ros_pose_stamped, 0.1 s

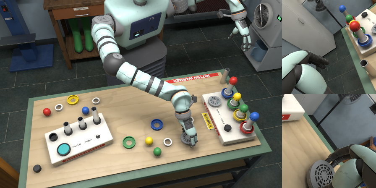R 719 -159 894, 0 0 -100, 99 -17 0, 52, tips 13 5 105, 20 70 105, 5 70 105. L 514 271 1072, 0 0 -100, -100 0 0, 81, tips 13 10 103, 18 -89 104, 3 -90 105. Base. Camera 1020 -585 1806, -52 33 -79, 53 85 0
right_pose: {position: {x: 0.7191, y: -0.1593, z: 0.8941}, orientation: {x: -0.765, y: -0.644, z: -0.002, w: 0.002}}
right_gripper: {position: 0.0521}
right_thumb: {thumb_x: 0.0127, thumb_y: 0.0052, thumb_z: 0.1047}
right_index: {index_x: 0.0203, index_y: 0.0702, index_z: 0.1054}
right_middle: {middle_x: 0.0053, middle_y: 0.0696, middle_z: 0.1052}
left_pose: {position: {x: 0.5141, y: 0.2712, z: 1.0718}, orientation: {x: 0.707, y: -0.707, z: -0.001, w: 0.001}}
left_gripper: {position: 0.0806}
left_thumb: {thumb_x: 0.0127, thumb_y: 0.0103, thumb_z: 0.1033}
left_index: {index_x: 0.0178, index_y: -0.0890, index_z: 0.1043}
left_middle: {middle_x: 0.0034, middle_y: -0.0895, middle_z: 0.1052}
base: {forward: 0.0000, left: 0.0000, turn_left: 0.000}

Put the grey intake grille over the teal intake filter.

right_pose: {position: {x: 0.7069, y: -0.1841, z: 0.9195}, orientation: {x: -0.776, y: -0.631, z: -0.001, w: 0.002}}
right_gripper: {position: 0.0376}
right_thumb: {thumb_x: 0.0132, thumb_y: 0.0265, thumb_z: 0.1027}
right_index: {index_x: 0.0191, index_y: 0.0601, index_z: 0.1045}
right_middle: {middle_x: 0.0053, middle_y: 0.0573, middle_z: 0.1024}
left_pose: {position: {x: 0.5137, y: 0.2712, z: 1.0720}, orientation: {x: 0.707, y: -0.707, z: -0.001, w: 0.000}}
base: {forward: 0.0000, left: 0.0001, turn_left: 0.000}
